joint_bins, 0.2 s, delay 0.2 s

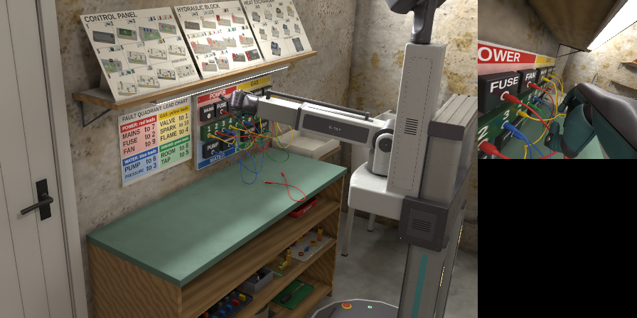R joints -8 96 150 -61 -85 107, 750 -86 324, 38 -35 -85, -9 -93 34, 7, tips 18 29 104, 18 66 105, 6 36 86, -8 31 78, -18 32 70. Torso joints 688. Base. Camera -420 1893 1027, 48 -80 -37, -85 -52 2

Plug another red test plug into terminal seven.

126 131 98 128 125 126 19 128 128 128 128 128 128 128 128 128 128 128 128 128 128 128 128 128 128 128
